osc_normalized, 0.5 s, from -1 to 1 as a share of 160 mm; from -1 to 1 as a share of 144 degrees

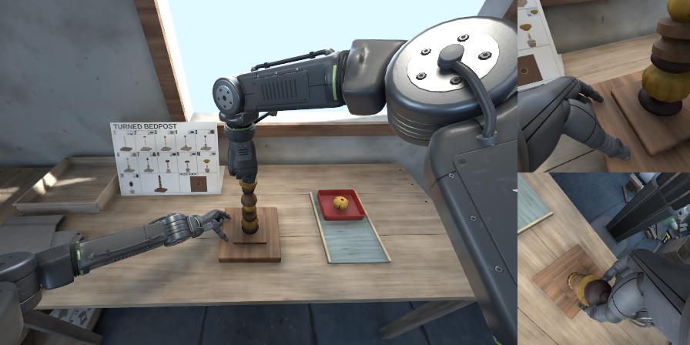R 523 28 1088, 48 8 -87, -86 -15 -49, 21, tips 12 15 104, 13 60 105, 6 37 60, -8 34 54, -18 33 48. L 529 110 824, -1 -57 -82, -100 2 0, 51, tips 15 4 105, 13 -82 106, 5 -36 61, -8 -34 54, -18 -33 49. Base. Head 0 42. Camera 137 1 1434, 74 0 -67, 0 -100 0

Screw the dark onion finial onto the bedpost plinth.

[0.018, 0.022, 0.002, 0.002, 0.000, -0.425, 0.85, 0.003, 0.020, -0.006, 0.000, -0.024, -0.008, 0.000, 0.001, -0.026, 0.001, -0.001, -0.016, -0.003, 0.000, -0.016, 0.000, 0.000, 0.000, 0.000, 0.000, 0.000, -0.25, 0.000, 0.000, 0.000, 0.000, 0.000, 0.000, 0.000, 0.000, 0.000, 0.000, 0.000, 0.000, 0.000, 0.000, 0.000, 0.000, 0.000, 0.000, 0.000, 0.000]
